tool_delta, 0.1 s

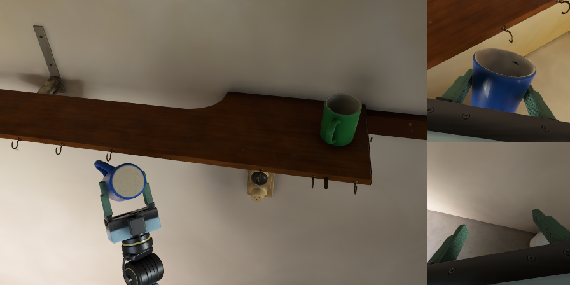R 631 1158 463, -15 66 74, 98 -1 21, 110. L -224 696 617, -17 -77 62, -87 -18 -47, 78. Camera 2421, -2 69 73, 100 4 0

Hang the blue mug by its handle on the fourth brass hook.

R500500500 L509504494506490522490
